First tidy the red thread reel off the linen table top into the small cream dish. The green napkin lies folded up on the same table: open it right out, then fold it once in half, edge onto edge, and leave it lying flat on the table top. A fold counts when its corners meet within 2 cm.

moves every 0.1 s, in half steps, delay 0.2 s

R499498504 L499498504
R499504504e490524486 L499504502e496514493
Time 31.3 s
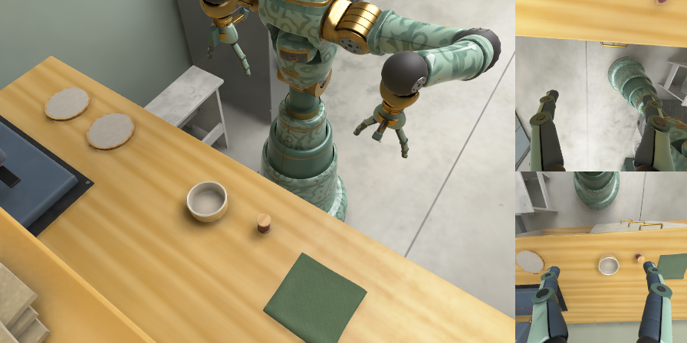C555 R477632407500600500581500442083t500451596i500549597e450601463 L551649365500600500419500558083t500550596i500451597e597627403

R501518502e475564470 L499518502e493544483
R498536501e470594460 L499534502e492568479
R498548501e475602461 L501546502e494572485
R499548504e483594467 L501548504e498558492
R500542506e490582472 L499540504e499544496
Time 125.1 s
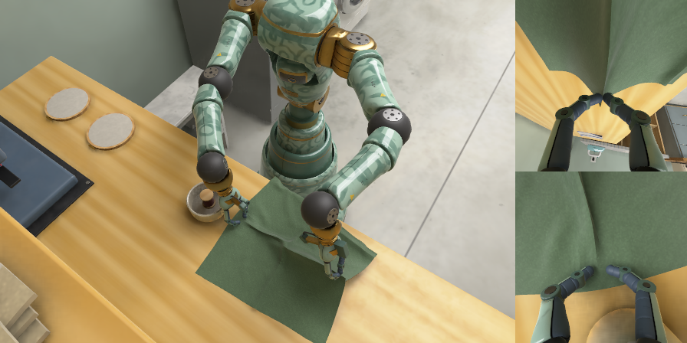C555 R478710357528592474431500427017t500485594i500513595e464669433 L530692317525590464562514577000t500507596i500496595e559657382

Ri500508502
Ri500508502
Rt500494501i500509501
R502496506t500494501i500510501 L498484507
R504486505498500499500 L493464510499500502500
R508482500492498494500t500499500i500507501 L491452513494500508500
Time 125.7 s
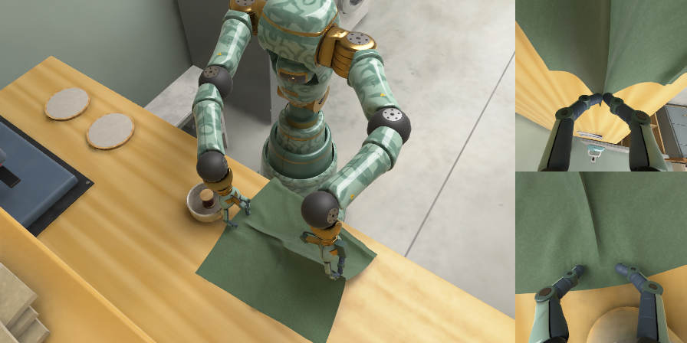C555 R478710357528592474431500427032t500477597i500520596e464669433 L530692317525590464562514577000t500507596i500496595e559657382

R513488496488498487500t500504499i500498500 L492448515488500516500
R519496495485496483500i500495499 L494450514483498521500
R521498492483496482500 L493452512483498521500
R513498494486498487500 L493466510487500514500
Rt500501500 L496484507493500506500
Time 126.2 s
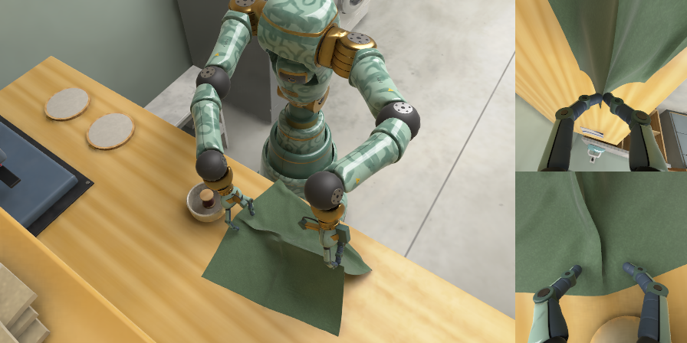C555 R481708355536587468433500426040t500475597i500526597e462670433 L528681319516589457559526576000t500507596i500496595e564654383

R502500506i500499500
hold
hold
hold
hold
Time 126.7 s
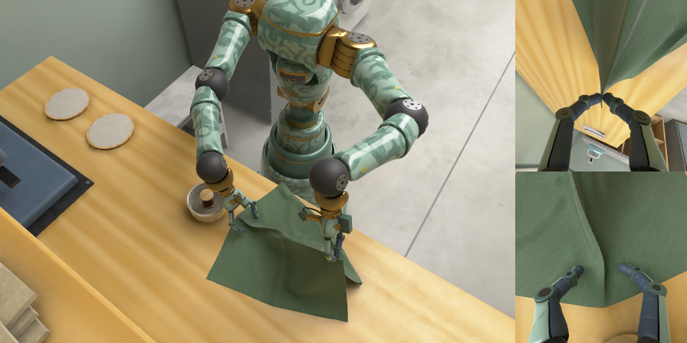C555 R483708354542583463434500425036t500477596i500523596e461671434 L527677319511587452557534574000t500507596i500496595e567653384

R499504504
R497508503t500505500i500495500
R499506502
Rt500505500
Rt500505500i500495500
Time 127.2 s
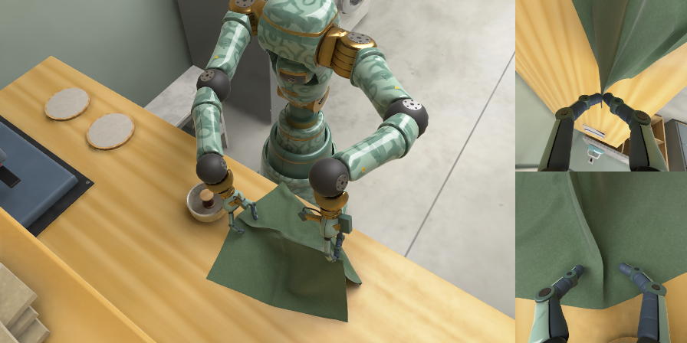C555 R483709353541583463433500425034t500478596i500522597e463672433 L527677320511587452557534574000t500507596i500496595e567653384

R500498508t500505500i500495500
Rt500505500
Rt500505500i500495500
Rt500505500i500495500
Rt500505500
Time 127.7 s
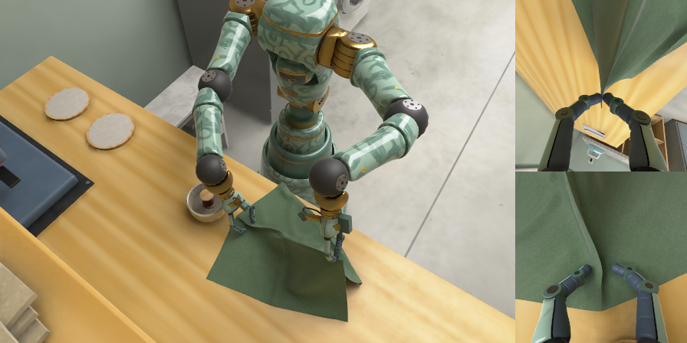C555 R483709353541583463434500425018t500486596i500515597e463672433 L527677320511587452557534574000t500507596i500496595e567653384

Rt500505500i500495500
Rt500505500i500495500
Rt500505500i500495500
Rt500505500i500495500
Rt500505500i500495500
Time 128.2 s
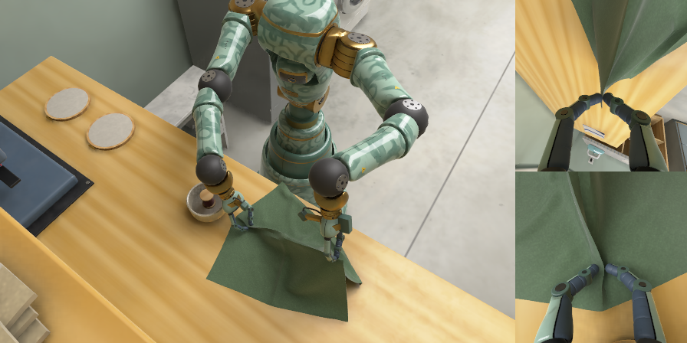C555 R483709353541583463434500425004t500493597i500509597e463672433 L527677320511587452557534574000t500507596i500496595e567653384

Rt500506500i500494500
Rt500507499i500493499
Ri500492498
Rt500509496i500489496
Rt500513493i500483491
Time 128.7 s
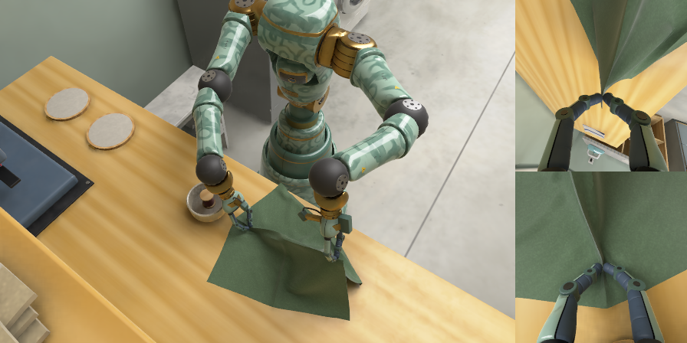C555 R483709353541583463434500425000t500496599i500507599e463672433 L527677320511587452557534574000t500507596i500496595e567653384

Rt500512493i500484492
Rt500512494
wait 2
R500484506498498501500 L502494501
R500470506495498504500 L506492498499500502500
R497450505488496510500 L509488493497500505500
R495434504484496517500 L510484491495500505500
R493416498476494527500 L507478488492498508500
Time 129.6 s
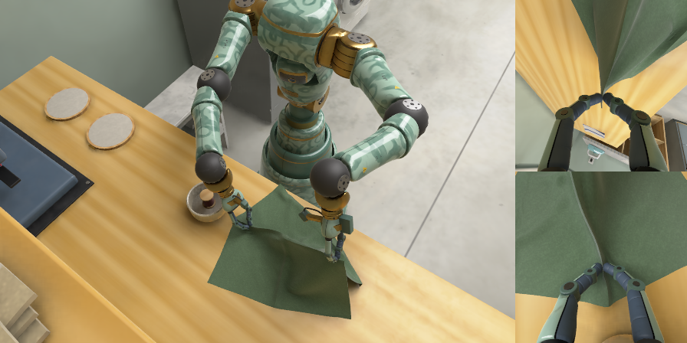C555 R483706353541583462434498425000t500496599i500507599e462671433 L528677319510587452557535574000t500507596i500496595e567653384

R492406494469494538500t500513493i500483492e483442507 L506474484489498511500
R487402491464494541500 L503472481487498514500
R484404486464494541500 L498472478485498514500
R478410473460496542500t500514493i500482491 L487472468478498519500e487490497
R471420464457498541500 L478472458472498525500e484498496
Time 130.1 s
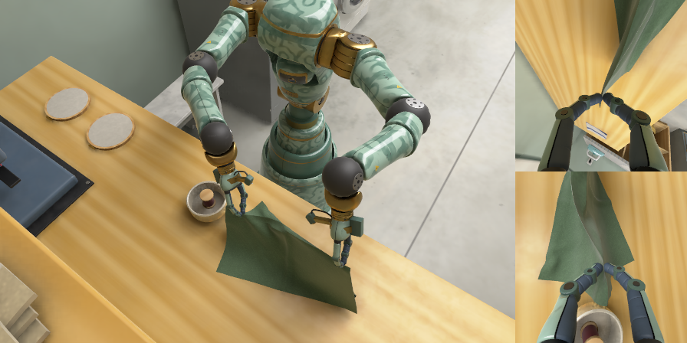C555 R480685350521580444444463426000t500497598i500507599e455658436 L529671314503584445552545572000t500507596i500496595e568652384

R472438466464500535500i500481491 L477474461473498524500e477500492
R478456475473500524500i500481490 L479484470482498517500
R488474487485500513500t500515492i500480490 L490490486490500509500
L496494499
R500498506i500479489 L501496504498500501500
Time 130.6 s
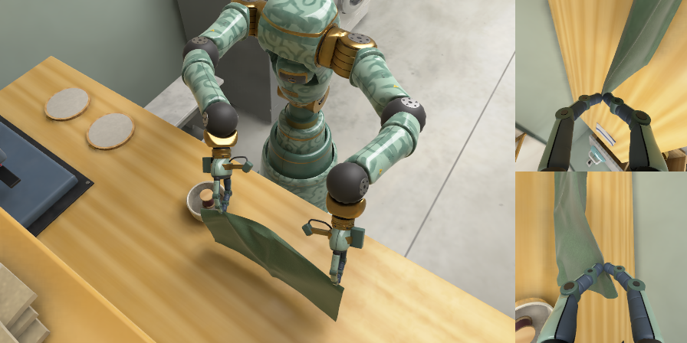C555 R473666341498561420464425444000t500497598i500507599e458650436 L524665303490570429540568561000t500507596i500496595e565652384

R500500506500500500500
hold
Rt500516491i500478488
R503506510502500499500 L503506510501500498500
R509522518507500496500 L509522518505500496500
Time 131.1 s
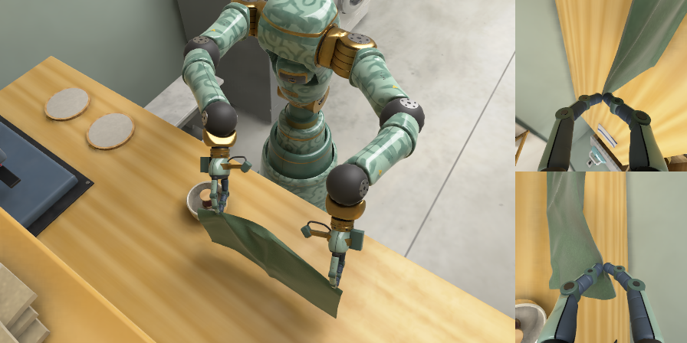C555 R473664340497559419465423446000t500497598i500507599e458649436 L524664303489568428540570560000t500507596i500496595e565652384

R516542529512502490500t500517491i500477487 L516542529511502495500
R523558537517502487500 L525560537514504492500
R529568544520502488500t500517490 L531566543516504491500
R532568547520504490500i500476486e485518504 L534568549519504493500
R535566551520506490500t500518490e487512504 L535566552517506493500
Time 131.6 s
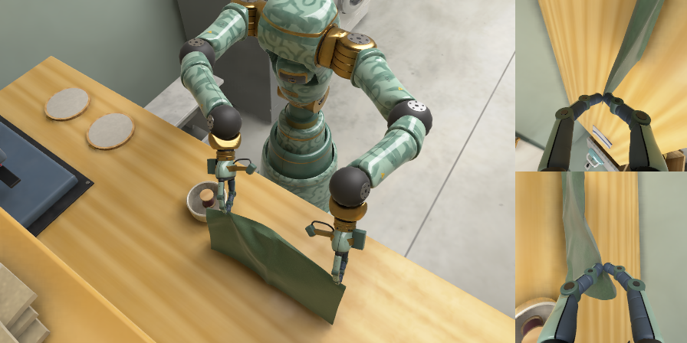C555 R476673345500565424461430440000t500497598i500507599e455652437 L527673308491574433543564564000t500507596i500496595e571655384

R536564554520506490500 L538564554517506495500
R536562556521506492500t500518489i500475485 L538562556517506495500
R536560556521506492500 L538560556517506495500
R536558554519506493500 L537556552516504498500
R532550549515504496500t500519488i500474484 L532548547514504498500
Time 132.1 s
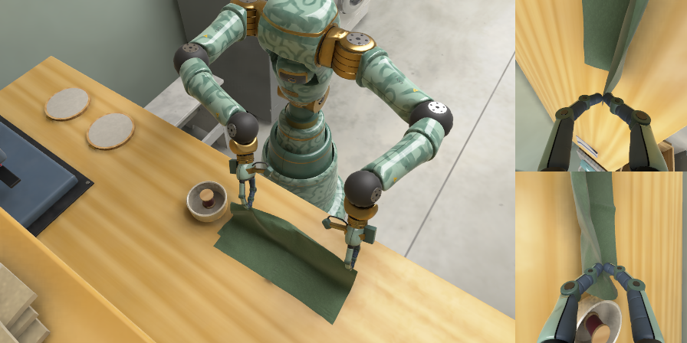C555 R485692358503578438452447430000t500497598i500507599e450656439 L537692321492584447550550571000t500507596i500496595e585661390

R528542542513504496500 L528540542512504499500
R525534537512504499500 L525532537510502499500
R521526531510502499500 L521524531508502500500
R517518524508502500500 L515518525506502500500
R511512518 L509512518504502501500
